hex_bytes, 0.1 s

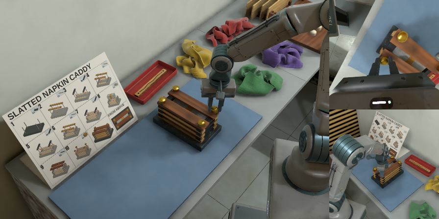R 176 946 893, -2 100 0, -100 -2 0, 24. Base. Camera 1091, 0 73 68, 100 0 0

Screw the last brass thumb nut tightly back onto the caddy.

800800800800801AA4FFC800800800
